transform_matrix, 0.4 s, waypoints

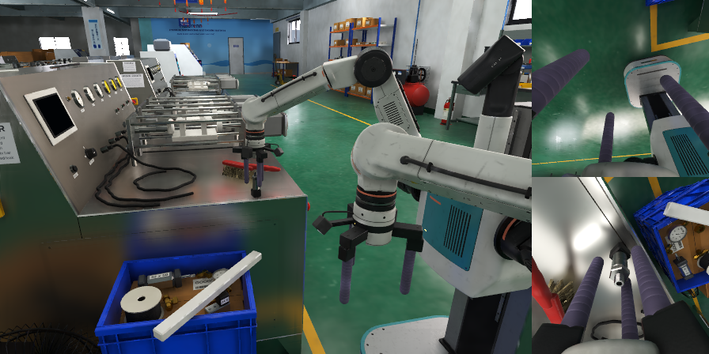R 561 -440 819, 0 0 -100, -21 98 0, 50. L 469 208 855, 0 0 -100, 0 -100 0, 116. Camera 752 683 1252, -19 -92 -34, -98 20 -1
right matrix: -0.977 -0.214 0.002 0.561 -0.214 0.977 0.002 -0.440 -0.002 0.002 -1.000 0.819; gripper: 0.050
left matrix: 1.000 0.001 -0.001 0.469 0.001 -1.000 0.001 0.208 -0.001 -0.001 -1.000 0.855; gripper: 0.116

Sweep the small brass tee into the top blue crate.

right matrix: -0.977 -0.215 0.003 0.561 -0.215 0.977 0.001 -0.440 -0.003 0.000 -1.000 0.817; gripper: 0.020
left matrix: 1.000 0.001 0.000 0.469 0.001 -1.000 0.001 0.208 0.000 -0.001 -1.000 0.855
